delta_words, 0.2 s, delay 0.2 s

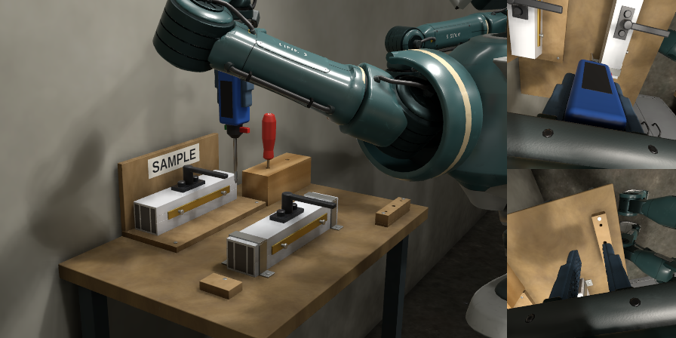R 306 343 1331, 0 100 -1, 81 0 -59, 28. L -33 211 1123, 1 100 0, 81 -1 -59, 42. Base. Camera 497, 0 29 96, 100 0 0

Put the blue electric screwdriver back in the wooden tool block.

R right 0 L up 1 tipaway 0 close 10 B500499396
